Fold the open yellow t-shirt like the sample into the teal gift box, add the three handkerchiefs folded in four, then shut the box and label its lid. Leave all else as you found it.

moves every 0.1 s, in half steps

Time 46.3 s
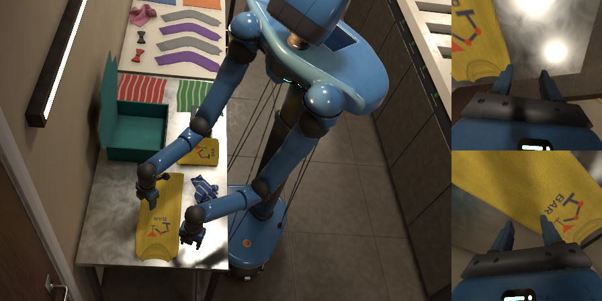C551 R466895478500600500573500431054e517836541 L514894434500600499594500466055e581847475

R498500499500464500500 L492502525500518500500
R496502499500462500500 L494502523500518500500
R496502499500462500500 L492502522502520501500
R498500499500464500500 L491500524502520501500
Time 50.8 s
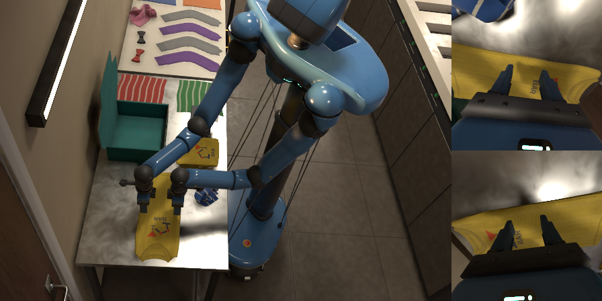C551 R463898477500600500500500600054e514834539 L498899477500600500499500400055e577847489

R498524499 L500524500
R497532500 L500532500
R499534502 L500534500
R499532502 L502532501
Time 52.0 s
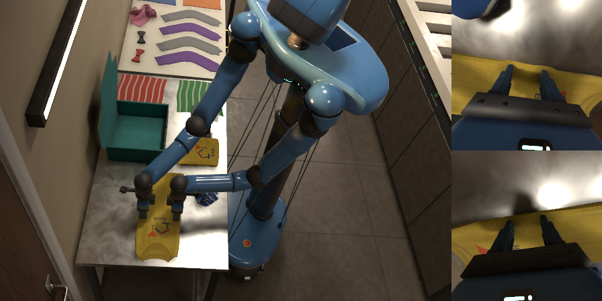C551 R463911477499600500500500600054e512831536 L498911477500600500499500400055e577847489

hold
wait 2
R500502500501500498497 L500502500500500500497
hold
hold
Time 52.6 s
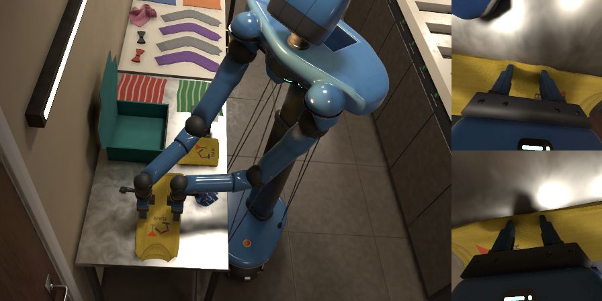C551 R463911477500600500500500600051e512831536 L498911477500600500499500400052e577847489

R502502501500500500497 L500500500500500500497
L500500500500500500497
R500500500500500500497
R500500500 L500502500500500500497
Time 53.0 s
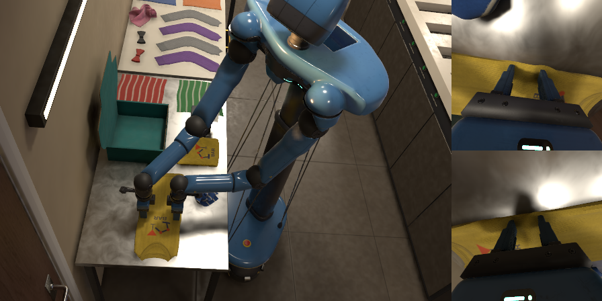C551 R463911477500600500500500600046e512831536 L498911477500600500499500400046e577847489

R500502500500500500497
L500500500500500500497
R500500500500500500497
L500502500500500500497
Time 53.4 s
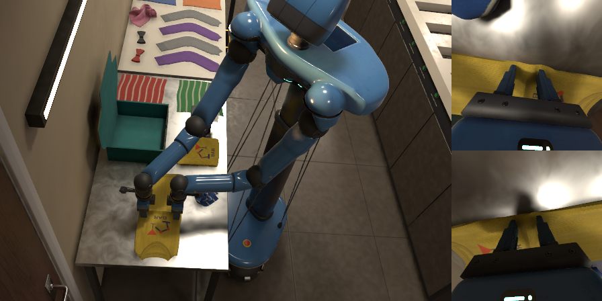C551 R463911477500600500500500600040e512831536 L498911477500600500499500400041e577847489

R500502500500500500497
L501500498500500500497
R500500500500500500497
L500502500500500500497
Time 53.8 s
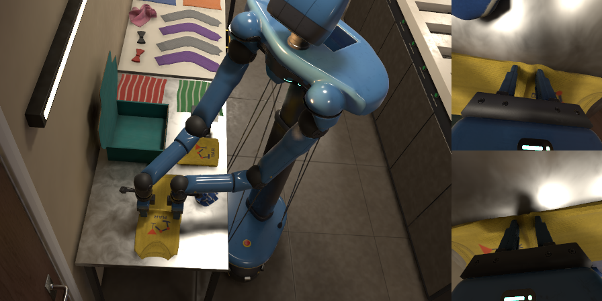C551 R463911477500600500500500600034e512831536 L498911477500600500499500400035e577847489

R500502500500500500497
L500500500500500500497
R500500500500500500497
L500502500500500500497
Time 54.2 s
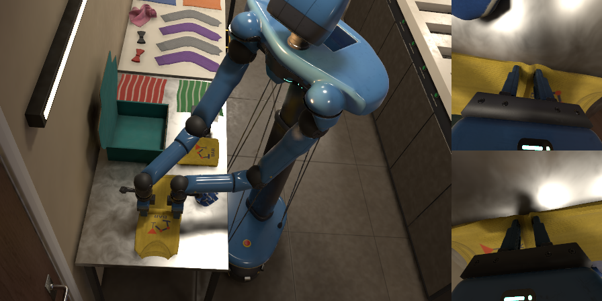C551 R463911477500600500500500600029e512831536 L498911477500600500499500400030e577847489

R500502500500500500497
L500500500500500500497
R500500500500500500497
L500502500500500500497
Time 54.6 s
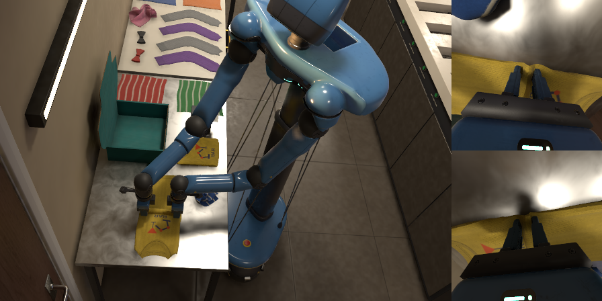C551 R463911477500600500500500600023e512831536 L498911477500600500499500400024e577847489

R500502500500500500497
L500502500500500500497
R500500500500500500497
L500502500500500500497
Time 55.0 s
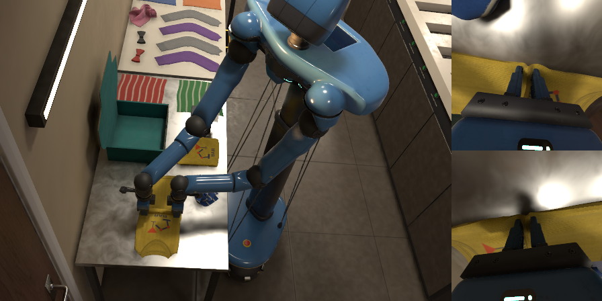C551 R463911477500600500500500600019e512831536 L498911477499600500499500400020e577847489

R500502500500500500497
L500502500500500497497
R500502500500500500497
L500502500500500500497
